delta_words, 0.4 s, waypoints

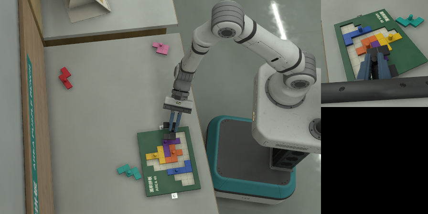R 141 1594 640, -16 56 -81, -98 -1 18, 11. Base. Camera 1676, 5 91 42, 100 -6 0

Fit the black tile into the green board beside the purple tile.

R right 45 down 15 near 19 ccw 10 close 4 B500500500
